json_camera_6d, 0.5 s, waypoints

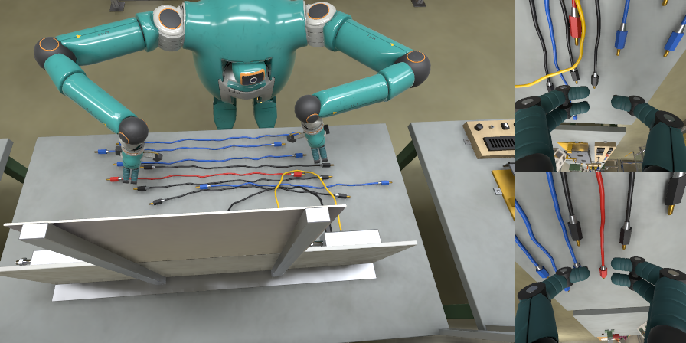R -407 -4 958, -37 44 82, 6 89 -45, 27, tips 0 -22 129, 12 22 130, -12 22 130. L 206 -70 972, 31 40 86, -6 -90 44, 27, tips 0 23 129, 12 -22 130, -12 -22 131. Base. Camera 931, 3 -44 -90
{"right": {"position": [-0.407, -0.004, 0.958], "rotation": [0.928, 0.113, 0.354, 0.061, 0.893, -0.446], "gripper": 0.027, "thumb": [0.000, -0.022, 0.129], "index": [0.012, 0.022, 0.130], "middle": [-0.012, 0.022, 0.130]}, "left": {"position": [0.206, -0.070, 0.972], "rotation": [-0.949, 0.189, 0.253, -0.062, -0.897, 0.437], "gripper": 0.027, "thumb": [0.000, 0.023, 0.129], "index": [0.012, -0.022, 0.130], "middle": [-0.012, -0.022, 0.131]}, "base": [0.000, 0.000, 0.000]}

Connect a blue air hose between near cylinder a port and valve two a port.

{"right": {"position": [-0.407, -0.004, 0.958], "rotation": [0.929, 0.113, 0.354, 0.061, 0.893, -0.446], "gripper": 0.027, "thumb": [0.000, -0.023, 0.129], "index": [0.012, 0.022, 0.130], "middle": [-0.012, 0.022, 0.130]}, "left": {"position": [0.206, -0.070, 0.972], "rotation": [-0.949, 0.189, 0.254, -0.062, -0.897, 0.438], "gripper": 0.027, "thumb": [0.000, 0.023, 0.129], "index": [0.012, -0.022, 0.130], "middle": [-0.012, -0.022, 0.130]}, "base": [-0.049, -0.055, 0.000]}
